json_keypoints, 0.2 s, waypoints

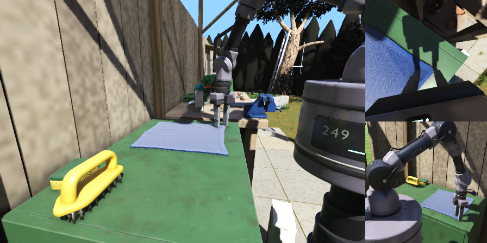R 147 -445 15, 0 0 -100, -100 -2 0, 40. Camera 727 156 251, -51 -82 -26, -85 53 -1
{"arm": {"points": [147.6, -444.3, 135.5, 177.6, -444.0, 15.4, 117.4, -445.4, 15.5]}}

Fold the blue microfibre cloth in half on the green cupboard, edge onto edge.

{"arm": {"points": [152.2, -444.8, 131.5, 177.0, -444.6, 11.4, 126.8, -445.7, 11.5]}}
